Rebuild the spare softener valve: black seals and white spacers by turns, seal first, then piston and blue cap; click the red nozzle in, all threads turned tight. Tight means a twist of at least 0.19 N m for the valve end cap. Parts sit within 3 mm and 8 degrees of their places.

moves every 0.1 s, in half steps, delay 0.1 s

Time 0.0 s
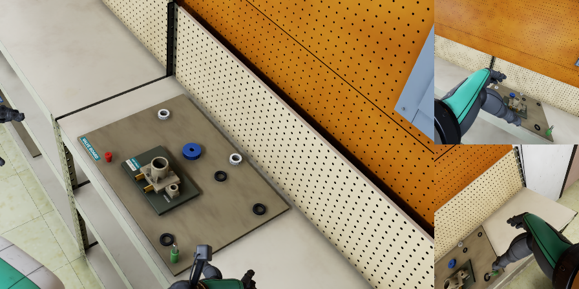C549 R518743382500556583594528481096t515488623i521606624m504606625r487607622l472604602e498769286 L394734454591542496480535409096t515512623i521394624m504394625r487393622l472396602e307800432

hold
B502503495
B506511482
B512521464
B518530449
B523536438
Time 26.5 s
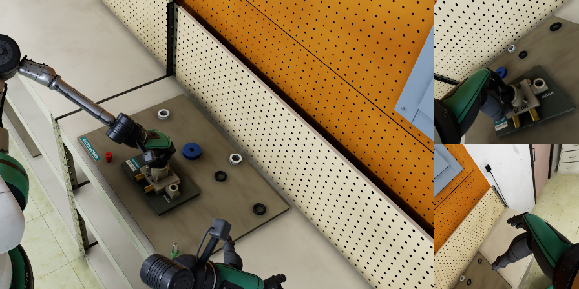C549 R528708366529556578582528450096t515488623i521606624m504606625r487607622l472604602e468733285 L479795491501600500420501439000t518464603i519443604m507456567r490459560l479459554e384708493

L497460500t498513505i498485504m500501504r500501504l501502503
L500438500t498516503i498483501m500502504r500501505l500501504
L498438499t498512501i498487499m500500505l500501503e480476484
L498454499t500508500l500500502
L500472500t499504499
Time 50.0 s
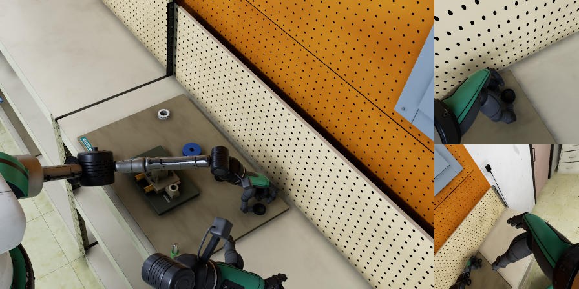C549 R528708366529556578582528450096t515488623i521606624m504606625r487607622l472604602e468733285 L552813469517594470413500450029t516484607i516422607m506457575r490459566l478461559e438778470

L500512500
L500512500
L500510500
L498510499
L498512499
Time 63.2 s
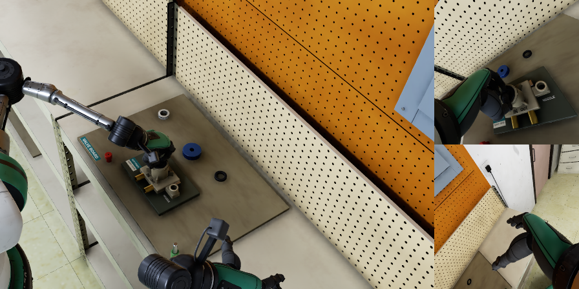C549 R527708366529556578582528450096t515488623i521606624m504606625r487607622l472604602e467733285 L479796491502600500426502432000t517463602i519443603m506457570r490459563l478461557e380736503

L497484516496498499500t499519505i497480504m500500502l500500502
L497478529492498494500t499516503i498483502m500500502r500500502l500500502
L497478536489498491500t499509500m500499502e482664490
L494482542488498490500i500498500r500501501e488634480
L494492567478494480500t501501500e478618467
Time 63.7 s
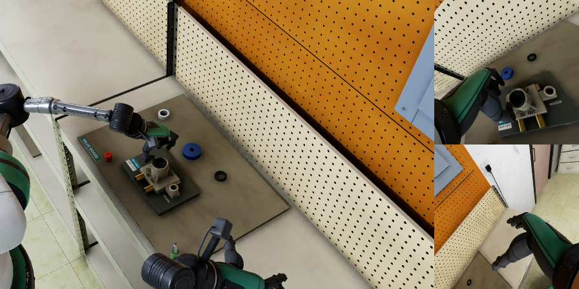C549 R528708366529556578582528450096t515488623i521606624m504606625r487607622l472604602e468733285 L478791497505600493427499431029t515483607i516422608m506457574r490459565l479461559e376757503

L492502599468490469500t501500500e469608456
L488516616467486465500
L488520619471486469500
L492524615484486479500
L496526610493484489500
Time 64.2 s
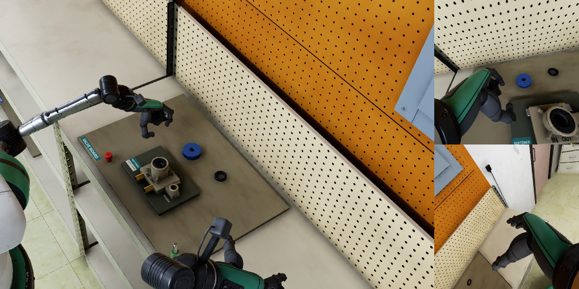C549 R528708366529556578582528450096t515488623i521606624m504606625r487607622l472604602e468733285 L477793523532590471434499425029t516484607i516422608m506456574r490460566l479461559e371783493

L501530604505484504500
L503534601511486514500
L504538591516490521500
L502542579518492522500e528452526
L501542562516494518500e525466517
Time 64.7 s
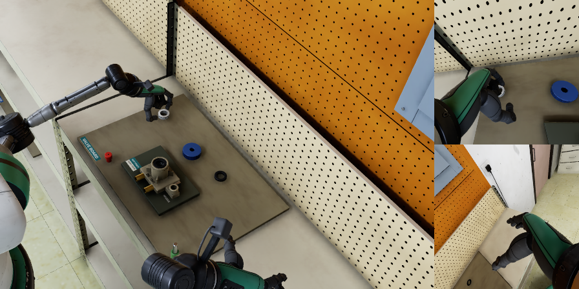C549 R528708366529556578582528450096t515488623i521606624m504606625r487607622l472604602e468733285 L476802549527594479443499418029t516484607i516422608m506456574r490460566l479461559e376778497

L501536547511494512500e521482509
L501528527
L501518514503498503500
L501510506502500501500
hold
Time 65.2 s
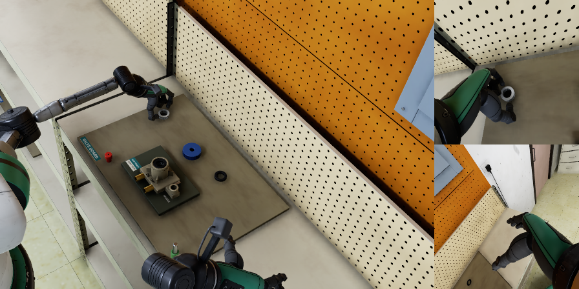C549 R528708366529556578582528450096t515488623i521606624m504606625r487607622l472604602e468733285 L476810558520597486445499416029t516484607i516422608m506456574r490460566l479461559e381774499

hold
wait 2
L500500500
L503502503
L505504504
L505506504
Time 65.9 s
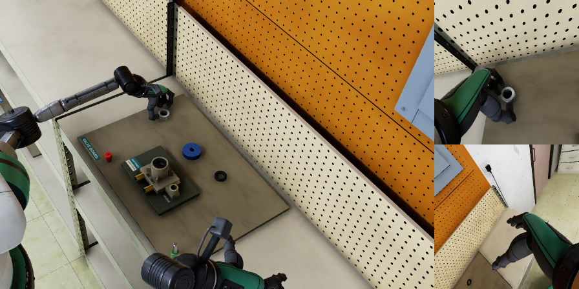C549 R528708366529556578582528450096t515488623i521606624m504606625r487607622l472604602e468733285 L476811559520597486445500416029t516484607i516422608m506456574r490460566l479461559e382774499

L505508504501502498500
L502510501
L500510500
L500510500
L500510500
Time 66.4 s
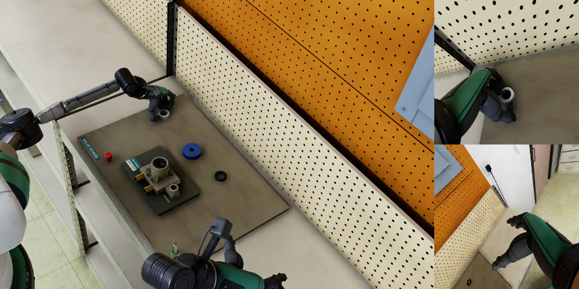C549 R528708366529556578582528450096t515488623i521606624m504606625r487607622l472604602e468733285 L477813559521597486445500417029t516484607i516422608m506456574r490460566l479461559e383775498

L500510500
L500510500
L500500500
hold
hold
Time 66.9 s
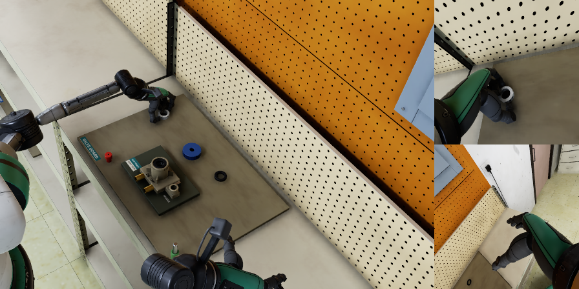C549 R528708366529556578582528450096t515488623i521606624m504606625r487607622l472604602e468733285 L477814559521597486444500417029t516484607i516422608m506456574r490460566l479461559e383776498

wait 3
L498496499
L498492499
L500492500
hold
hold
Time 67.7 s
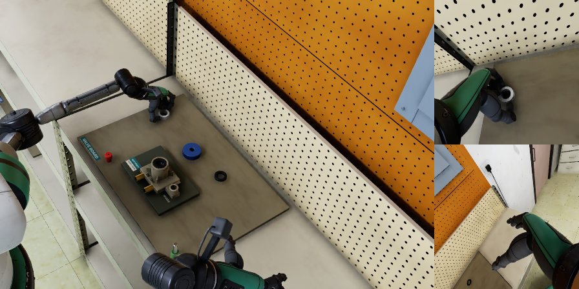C549 R528708366529556578582528450096t515488623i521606624m504606625r487607622l472604602e468733285 L477813559521597486445500417030t516484607i516422608m506456574r490460566l479461559e383775498

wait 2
Lt500496499i500505500
hold
Lt501494499i501505500
Li501505500
Li501505500
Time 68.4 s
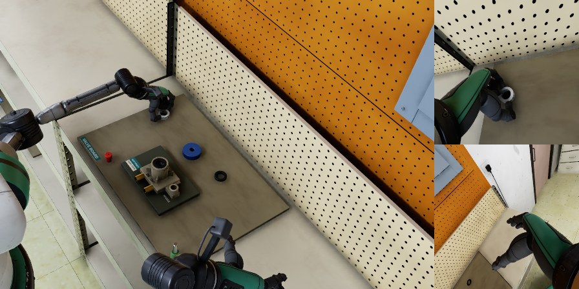C549 R528708366529556578582528450096t515488623i521606624m504606625r487607622l472604602e468733285 L477813559521597486445500417022t516479606i517427608m506456574r490460566l479461559e383775498

Li500502500
Lt500501500i500501499
Lt499498499i500503498m500500498r500499498l500500498
Lt500496499i501505498m500500497r500500497
Lm500500497l501500497
L500494500t500494499i501507499m500500497r500500497
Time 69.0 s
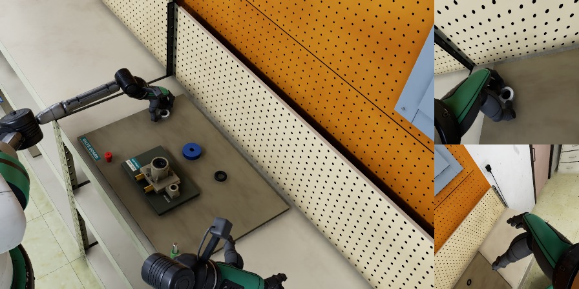C549 R528708366529556578582528450096t515488623i521606624m504606625r487607622l472604602e468733285 L477813559521597486445500417020t517478606i517430607m506456572r490460564l479461558e383775498

L500486500m500500497r500500497l501499498
L500476500m500500497l500500498
L500468500m500500497r500500497l500500498
L500472500
Li501507497m500500497r500499497l500499498
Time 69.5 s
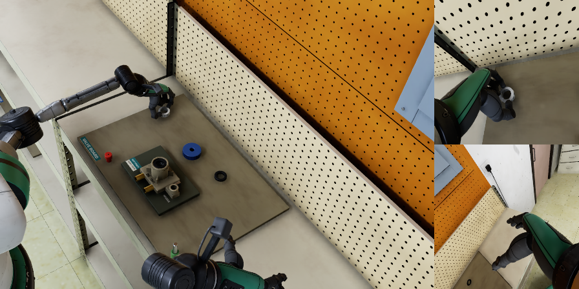C549 R528708366529556578582528450096t515488623i521606624m504606625r487607622l472604602e468733285 L477809559521597486445500417019t517478607i517430608m506456568r491460560l479460555e383774499

hold
L499500502m500500497l500499498
Lr499499499
L498490496
L499476489m500499499r499499499l500499499
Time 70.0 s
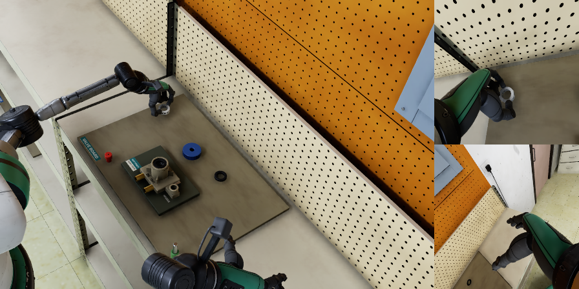C549 R528708366529556578582528450096t515488623i521606624m504606625r487607622l472604602e468733285 L477807559521597486445500417019t517478607i517430608m506456564r490459557l479459552e383773499

L499460473500502500500
L499450453499504502500
L498444429499508502500r500499499
L499444403499512502500
L498452385499516502500
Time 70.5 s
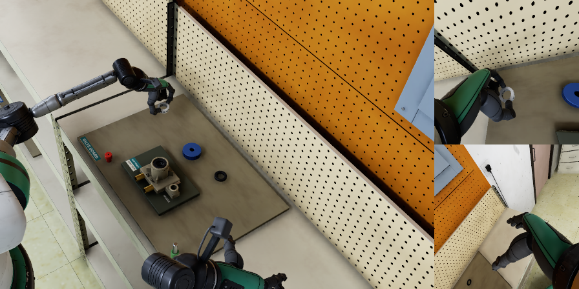C549 R528708366529556578582528450096t515488623i521606624m504606625r487607622l472604602e468733285 L477797550520597486442500418020t517478607i517430608m506455563r490458556l478458551e379771500

L499462378497516500500
L500472373497518500500
L501478372497518500500
L500486376497516500500
L499496383496512502500
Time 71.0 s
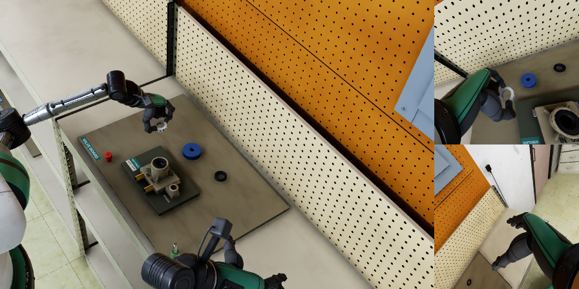C549 R528708366529556578582528450096t515488623i521606624m504606625r487607622l472604602e468733285 L477788518518597482431499428020t517478607i517430608m506455563r490457556l478458551e374775498

L501504400496510502500e497500500
L500510420
L501514444
L501512467500502500500
L500508484
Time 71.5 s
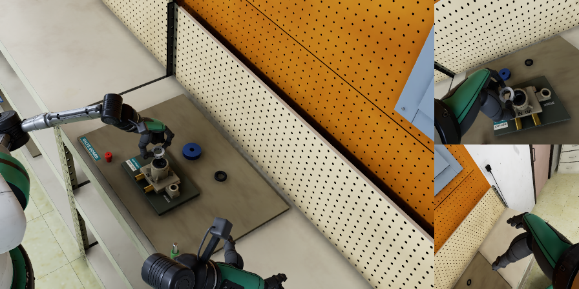C549 R528708366529556578582528450096t515488623i521606624m504606625r487607622l472604602e468733285 L477789495515597480426498432020t517478607i517430608m506455563r490457556l478458551e373777497

hold
hold
hold
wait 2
L503500497
L504502493
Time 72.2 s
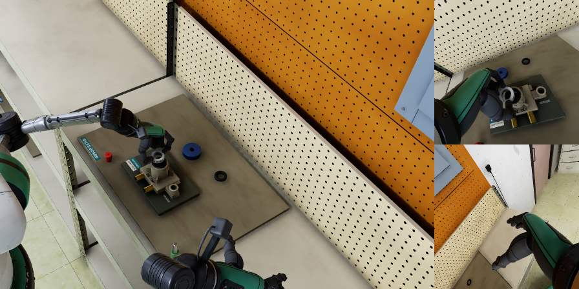C549 R528708366529556578582528450096t515488623i521606624m504606625r487607622l472604602e468733285 L478791493515597480426498433020t517478607i517430608m506455563r490457556l478458551e373777497

L505502491
L505502491
L505502491497500500500
L505502491
L502504494
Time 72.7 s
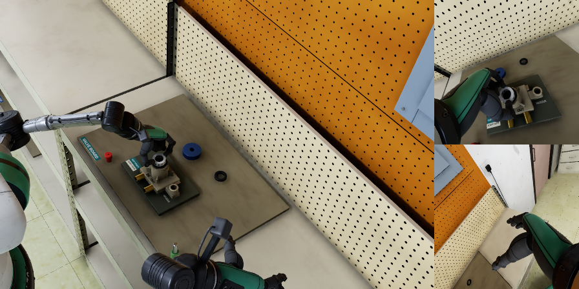C549 R528708366529556578582528450096t515488623i521606624m504606625r487607622l472604602e468733285 L479791490515597479426497433020t517478607i517430608m506455563r490457556l478458551e374776497

L501508498500502500500
L502510501
L502510504
L502510504
L500500500
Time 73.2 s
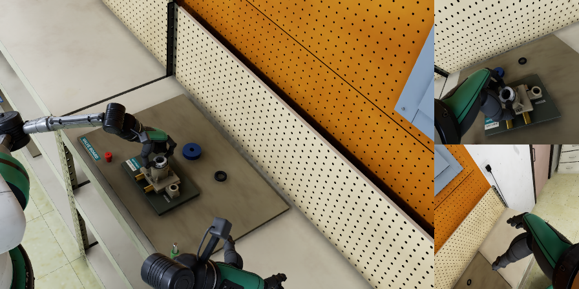C549 R528708366529556578582528450096t515488623i521606624m504606625r487607622l472604602e468733285 L479793490515596478425497434020t517478607i517430608m506455563r490457556l478458551e374777497

hold
hold
hold
hold
hold
hold
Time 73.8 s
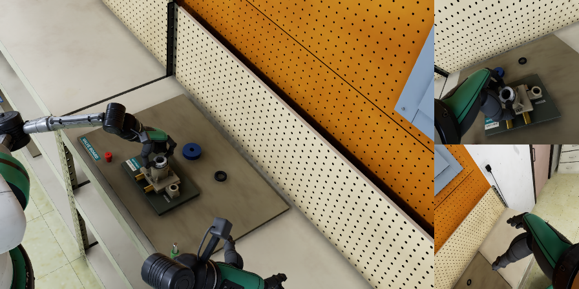C549 R528708366529556578582528450096t515488623i521606624m504606625r487607622l472604602e468733285 L479793490515596478425497434020t517478607i517430608m506455563r490457556l478458551e374777497

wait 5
Lt500497499i501504499
L501500498502502501500t500499500i500501500
L501494498511502506500t500501500i500499500
L501488496518500512500t500502500i500498500
L501486496526498516500t500503500i500498500
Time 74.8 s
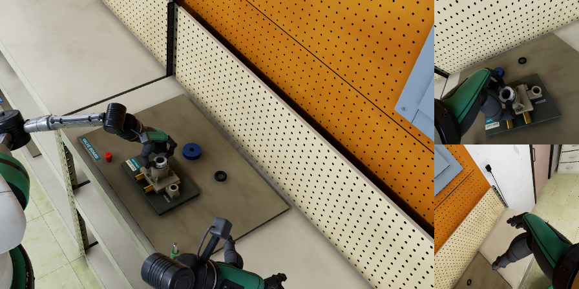C549 R528708366529556578582528450096t515488623i521606624m504606625r487607622l472604602e468733285 L479793490513597481425497434020t517478607i517429608m506455563r490457556l478458551e375775498

L500486497527498517500t499503500i499497500
L497488500520498514500m500501502r500501502l500501501
L497490503511500509500m500501506r500501504l500502504
L499496502505500504500t500500499l501503504
Li500500499m500500506r500501506l501501505
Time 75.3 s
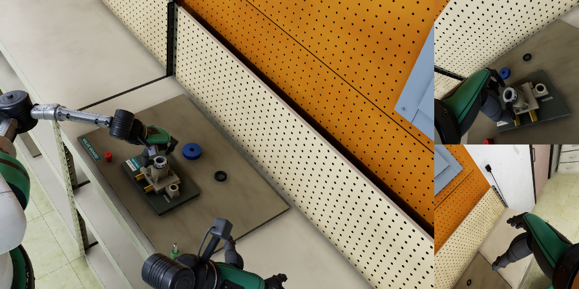C549 R528708366529556578582528450096t515488623i521606624m504606625r487607622l472604602e468733285 L478790491501600499426500433025t516481607i516426608m506456565r490458558l478459552e381763502

Lm500500506
Lr500500504l500500503
Lt501500500r500500502
Lm500500501r500500502l500500502
hold
